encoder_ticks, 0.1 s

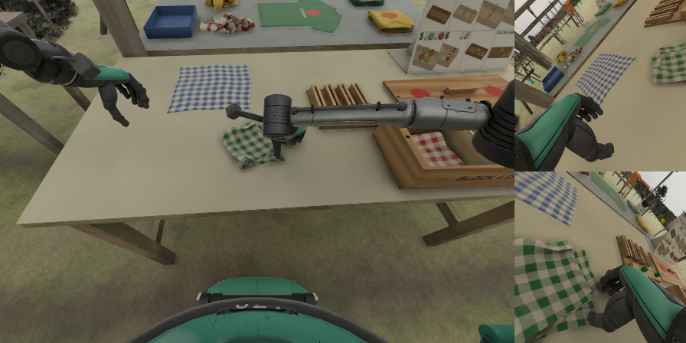R joints 90 30 -101 106 43 -88 104, 508 -71 18, -2 -5 -100, 93 -38 0, 45, tips 15 17 124, 21 77 126, 4 77 125, -12 77 122, -27 79 109. L joints 73 76 -63 110 76 -59 16, 527 304 129, -1 0 -100, -95 31 1, 56, tips 15 -11 125, 21 -83 126, 4 -82 126, -12 -83 122, -28 -85 109. Torso joints 235. Base. Head 0 49. Camera 135 0 453, 55 0 -83, 0 -100 0
3071,2388,897,3252,2539,1043,3229,45,15,17,124,21,77,126,4,77,125,-12,77,122,-27,79,109,2873,2916,1330,3296,2913,1380,2231,56,15,-11,125,21,-83,126,4,-82,126,-12,-83,122,-28,-85,109,235,0,0,2048,2048,2601

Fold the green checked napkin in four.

3070,2388,896,3251,2537,1045,3229,45,15,17,124,21,77,126,4,78,125,-13,78,122,-27,79,109,2873,2917,1330,3297,2913,1380,2231,56,15,-12,125,21,-82,126,4,-82,126,-13,-84,122,-27,-85,109,235,0,0,2048,2047,2601
